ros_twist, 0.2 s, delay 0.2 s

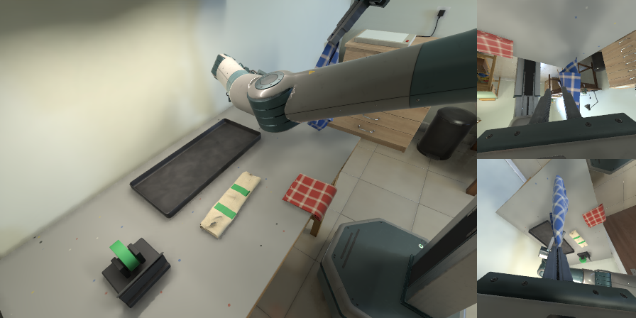R 498 -36 1163, 38 49 -79, -76 65 4, 2. L 559 70 977, -74 -47 -49, 58 -81 -9, 28. Base. Camera 259 740 1378, 47 -57 -67, -79 -61 -5

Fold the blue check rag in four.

right_twist: {linear: {x: 0.000, y: 0.000, z: 0.000}, angular: {x: 0.00, y: 0.00, z: 0.00}}
right_gripper: {position: 0.000}
left_twist: {linear: {x: -0.001, y: -0.002, z: -0.001}, angular: {x: 0.00, y: 0.00, z: 0.00}}
left_gripper: {position: 0.028}
cmd_vel: {linear: {x: 0.000, y: 0.000}, angular: {z: 0.00}}
